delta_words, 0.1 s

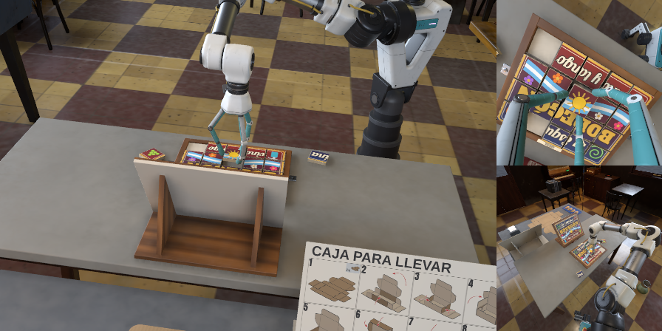R 13 895 1444, 0 100 1, 99 0 -13, 56, tips 0 -31 198, 31 18 199, -31 18 199. Base. Camera 936, 3 54 84, 100 -6 0

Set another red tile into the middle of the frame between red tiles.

R down 4 close 15t500505499i479495496m520495496 B500500500
